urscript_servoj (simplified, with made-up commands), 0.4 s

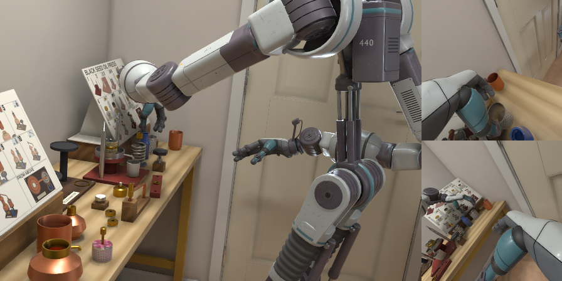R joints -27 13 4 123 56 -30 33, 390 -166 68, 37 83 -42, 87 -46 -16, 119, tips 21 -14 152, 30 130 154, 6 130 154. L joints 64 8 -52 50 75 -68 -62, 796 -71 92, 0 0 -100, -9 100 0, 68, tips 21 -14 153, 34 -102 155, 9 -102 154. Torso joints 555. Base. Camera -663 1419 634, 59 -76 -26, -77 -63 11
right: servoj([-0.4723, 0.2236, 0.0755, 2.1421, 0.9693, -0.5194, 0.5840])
right: rq_move(0)
right: set_thumb([0.021, -0.014, 0.152])
right: set_index([0.030, 0.130, 0.154])
right: set_middle([0.006, 0.130, 0.154])
left: servoj([1.1174, 0.1355, -0.9028, 0.8679, 1.3158, -1.1785, -1.0764])
left: rq_move(110)
left: set_thumb([0.021, -0.014, 0.153])
left: set_index([0.034, -0.102, 0.155])
left: set_middle([0.009, -0.102, 0.154])
set_torso([0.555])
set_base([0.000, 0.000, 0.0000])

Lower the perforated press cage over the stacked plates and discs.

right: set_middle([0.006, 0.130, 0.155])
left: servoj([1.1101, 0.1376, -0.9024, 0.8682, 1.3139, -1.1733, -1.0806])
left: rq_move(109)
left: set_thumb([0.022, -0.013, 0.153])
left: set_index([0.033, -0.102, 0.155])
set_base([0.000, 0.000, 0.0001])
